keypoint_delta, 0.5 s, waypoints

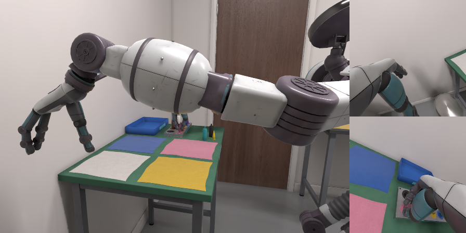R 31 354 1341, 0 100 -1, -83 1 56, 6, tips 22 43 153, 30 69 155, 5 69 155. L -288 197 559, 0 100 0, 100 0 -5, 119, tips 21 13 152, 30 -130 154, 6 -130 154. Base. Camera 413, 0 21 98, 100 0 0

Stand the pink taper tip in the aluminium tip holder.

R500512500495500504505500497t500505498i500497498m500497499 B500500500
